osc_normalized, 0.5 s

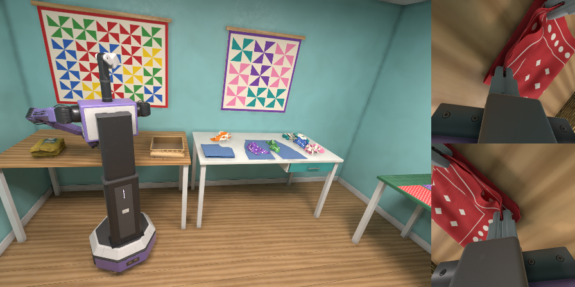R 516 -30 27, -35 -6 -93, 84 43 -34, 3. L 398 28 25, 21 -47 -86, 10 -86 50, 3. Base. Camera -1484 265 881, 72 -57 -39, -59 -80 9

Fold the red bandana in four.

[0.000, 0.001, 0.005, 0.000, 0.000, 0.000, 0.65, 0.000, 0.003, 0.008, 0.000, 0.000, 0.000, 0.66, 0.000, 0.000, 0.000]
